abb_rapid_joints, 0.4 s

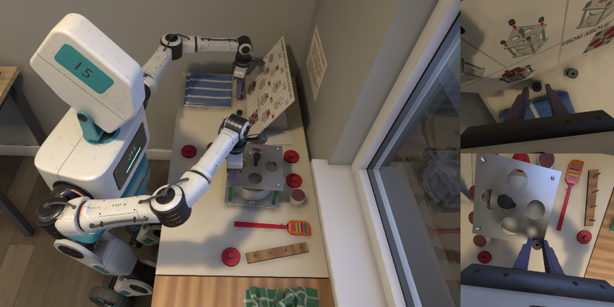R joints 106 -10 -91 65 -74 93 -120, 435 115 163, 0 0 -100, 26 -97 0, 27. L joints 70 91 -74 68 92 -86 -23, 334 684 39, 0 0 -100, 0 -100 0, 44. Torso joints 254. Base. Camera 558 -571 1172, -12 61 -78, 97 25 5
T_ROB_R: MoveAbsJ [105.7,-9.6,-91.0,65.4,-74.4,93.1,-119.6], vmax, fine, tool0;
T_ROB_R: g_MoveTo 27.5;
T_ROB_L: MoveAbsJ [69.9,90.6,-74.5,68.1,92.0,-86.2,-22.5], vmax, fine, tool0;
T_ROB_L: g_MoveTo 44.3;
Set_torso [254.5];
Set_base [0.0,0.0,0.0];

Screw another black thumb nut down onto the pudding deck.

T_ROB_R: MoveAbsJ [105.0,-9.4,-91.5,66.2,-75.0,92.3,-119.2], vmax, fine, tool0;
T_ROB_R: g_MoveTo 1.1;
T_ROB_L: MoveAbsJ [70.0,90.7,-74.5,68.2,92.0,-86.2,-22.4], vmax, fine, tool0;
Set_base [0.1,0.2,0.0];
